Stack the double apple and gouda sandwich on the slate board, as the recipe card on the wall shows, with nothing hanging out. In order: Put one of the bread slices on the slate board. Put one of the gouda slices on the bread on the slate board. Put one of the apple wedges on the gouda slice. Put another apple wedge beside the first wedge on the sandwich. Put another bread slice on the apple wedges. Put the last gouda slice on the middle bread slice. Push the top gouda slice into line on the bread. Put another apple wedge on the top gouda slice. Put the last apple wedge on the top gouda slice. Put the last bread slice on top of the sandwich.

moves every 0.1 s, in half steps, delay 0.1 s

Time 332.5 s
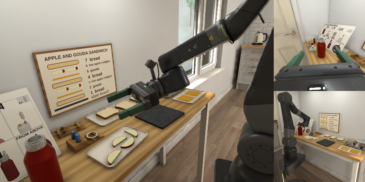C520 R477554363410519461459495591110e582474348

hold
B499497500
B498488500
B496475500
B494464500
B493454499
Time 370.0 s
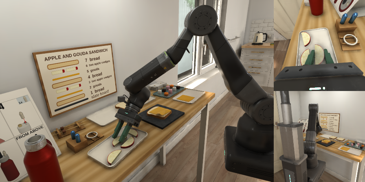C520 R471608397452568444424500565031e558496414

R502470501500500500497
R503466499
R503468499
R502474501
R502482501
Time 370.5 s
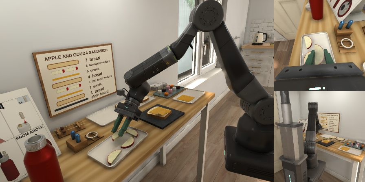C520 R471601397452568444424500565031e562493413

R502488501
hold
hold
hold
R512498513500498500500
R525496530
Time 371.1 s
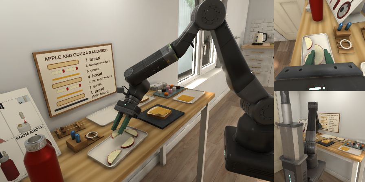C520 R471599398452568444424500565031e563492413

R541494551500496500500
R556494569
R567494586500496500500
R575494593500494500500
R577494598
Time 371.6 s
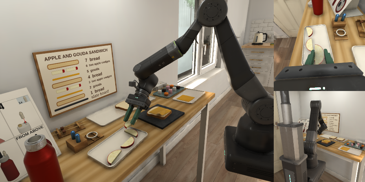C520 R485597416454568443422500562031e570489421

R577494598
R578494596500498500500
R574494595
R569498586501500498500
R561500577
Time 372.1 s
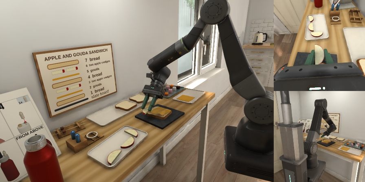C520 R506596443455568442421500561031e579487433

R553506566
R543512552500502500500
R524522528
R507528509
R500526500
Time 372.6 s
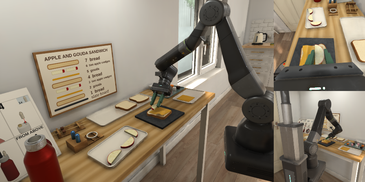C520 R517600456454568442422500562031e582489441

R501518498
hold
R503500497
hold
hold
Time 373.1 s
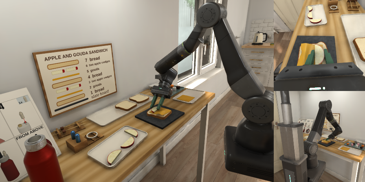C520 R517603456455568442421500562031e580490443

hold
hold
hold
R499498497
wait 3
R503500499500500500507
hold
hold
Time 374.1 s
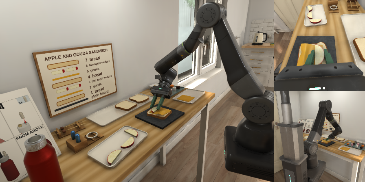C520 R516603456455568442421500562031e580490443

hold
hold
hold
R501480496
R497464490
R484460462502498501500
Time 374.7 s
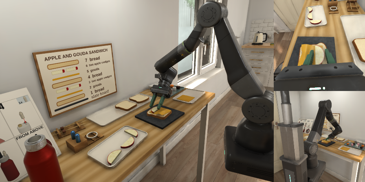C520 R516601456454568442422500562038e581490443

R467468433501496498500
R452480408501494498500
R446490396502494501500
R444496389502496501500
R443498386500496500503
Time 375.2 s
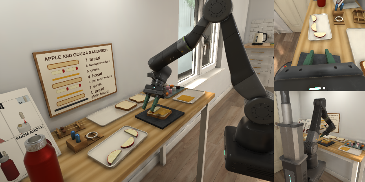C520 R504595434458569441419500559038e581486430

R442500388
R443502392500498500500
R449504399
R454506409
R462510427
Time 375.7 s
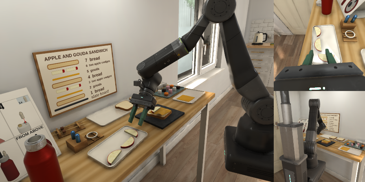C520 R490596407460570441418500557041e574486417

R471514445
R484516467
R496516488
R501510498
hold
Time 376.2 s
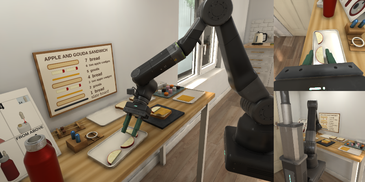C520 R483600394459569441418500557041e568489412

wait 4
R504498501
hold
hold
hold
R501510496500496500500
R501522492500494500500
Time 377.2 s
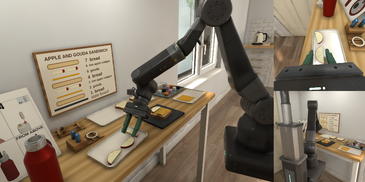C520 R483600394459569441418500557041e568489412

R498528493500496500500
R499528496
R503524499500498500500
R504518501
R502510501
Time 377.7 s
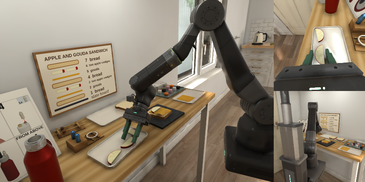C520 R483607393461569439416500554041e562493413

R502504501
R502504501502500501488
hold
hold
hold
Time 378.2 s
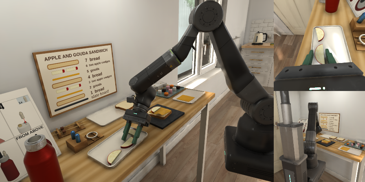C520 R483608393462569439416501554040e561493413

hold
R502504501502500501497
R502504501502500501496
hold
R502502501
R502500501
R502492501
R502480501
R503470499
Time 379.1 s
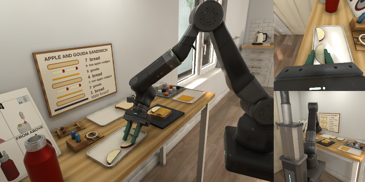C520 R483608393462569439416500554031e562493413

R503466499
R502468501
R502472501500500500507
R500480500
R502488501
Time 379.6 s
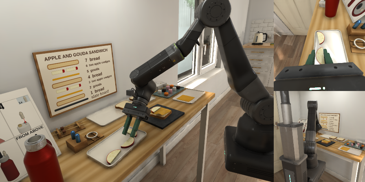C520 R483600393462570439416500554027e567490412

hold
R502498501
hold
R502498501500500500511
hold
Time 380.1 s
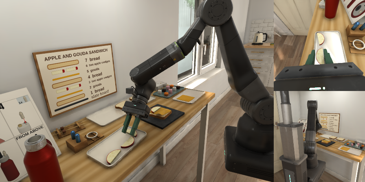C520 R483599393462570439416500554038e568489412

hold
hold
R503506499
R503518499500496500500
R502528501500494500500
R500532500
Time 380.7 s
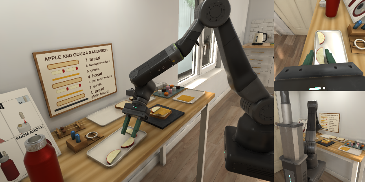C520 R483601393463570439415500552040e566490412

R502530501500498500500
R502522501
R502514501
R499506502
R497500503
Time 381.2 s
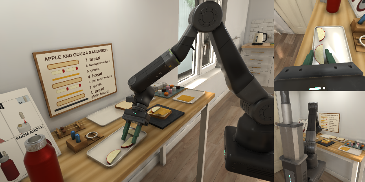C520 R482608393464570438414500551040e561494413

R494498504
R497500503
R502504501
R502504501
R502502501
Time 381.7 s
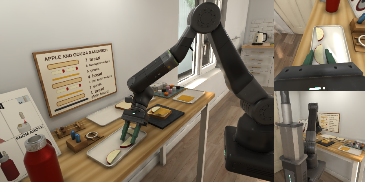C520 R481609394464570438414500551040e560494414

hold
R502498501500500500488
hold
hold
hold
hold
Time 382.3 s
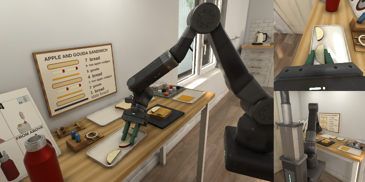C520 R481609394464570438414500551031e560495414

hold
R503498499499500502495
R503496499
R502492501
R502482501
R502474501
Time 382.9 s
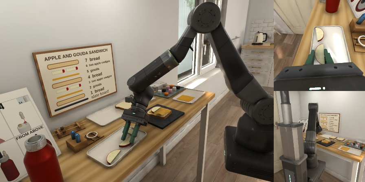C520 R481608394463569438414500551031e560494414

R502468501
R503466499
R503470499
R502476501
R500486500
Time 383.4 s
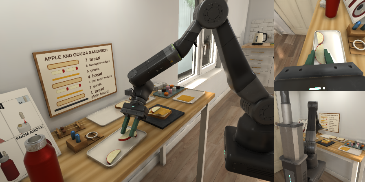C520 R481601394463569438414500551031e565491413

R500492500
hold
hold
hold
R515498512
R526496528
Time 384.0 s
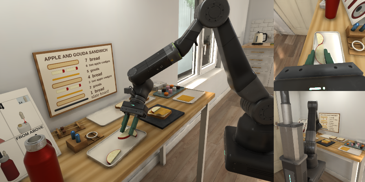C520 R481599394463569438414500551031e566490413

R540494548
R555494565501498498500
R567494579
R574494590500502500500
R579494594
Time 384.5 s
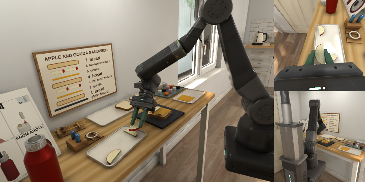C520 R493598408464570438414500551031e573487419

R579494594500504500500
R576494591501506498500
R573494588503506499500
R568498582502506501500
R561502573500506500500
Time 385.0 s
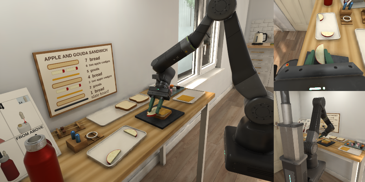C520 R512596432461569439416500554031e584484429

R550506561501506498500
R539514546501506498500
R521522525
R508528507
R501524498
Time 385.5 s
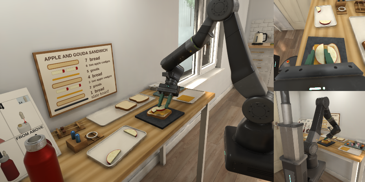C520 R526599449458569442419500559031e588485437

R501516498
R501508498
hold
hold
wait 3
R501500498
